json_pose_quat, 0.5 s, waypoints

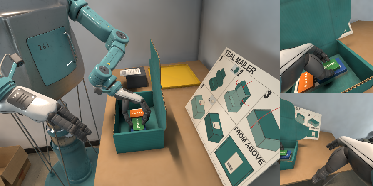R 431 -314 232, 14 36 -92, 98 -17 8, 96, tips 15 -12 123, 21 106 124, 4 106 125. L 495 -69 61, 24 -35 -90, -89 -44 -6, 32, tips 15 -23 124, 22 -68 125, 4 -72 125. Base. Camera 730 -556 512, -34 78 -52, 93 35 -9
{"right": {"position": [0.431, -0.314, 0.232], "rotation": [0.091, -0.746, -0.637, -0.172], "gripper": 0.096, "thumb": [0.015, -0.012, 0.123], "index": [0.021, 0.106, 0.124], "middle": [0.004, 0.106, 0.125]}, "left": {"position": [0.495, -0.069, 0.061], "rotation": [0.088, 0.825, -0.521, 0.201], "gripper": 0.032, "thumb": [0.015, -0.023, 0.124], "index": [0.022, -0.068, 0.125], "middle": [0.004, -0.072, 0.125]}, "base": [0.000, 0.000, 0.000]}

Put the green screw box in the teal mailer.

{"right": {"position": [0.431, -0.314, 0.233], "rotation": [0.088, -0.745, -0.638, -0.171]}, "left": {"position": [0.495, -0.069, 0.057], "rotation": [0.087, 0.828, -0.519, 0.195], "gripper": 0.017, "thumb": [0.015, -0.031, 0.123], "index": [0.021, -0.064, 0.124], "middle": [0.004, -0.067, 0.124]}}
